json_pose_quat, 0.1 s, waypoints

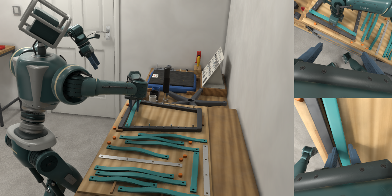R 526 -121 854, 0 0 -100, 58 -82 0, 31. L 340 -9 1143, 31 -40 -86, -68 -73 10, 110. Base. Camera -674 -1346 1641, 67 63 -38, 69 -72 3
{"right": {"position": [0.526, -0.121, 0.854], "rotation": [0.001, -0.953, -0.302, -0.001], "gripper": 0.031}, "left": {"position": [0.340, -0.009, 1.143], "rotation": [0.137, 0.903, -0.341, 0.222], "gripper": 0.110}, "base": [0.000, 0.000, 0.000]}

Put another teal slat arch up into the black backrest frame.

{"right": {"position": [0.519, -0.132, 0.886], "rotation": [0.001, -0.954, -0.299, 0.000]}, "left": {"rotation": [0.138, 0.905, -0.338, 0.221]}}
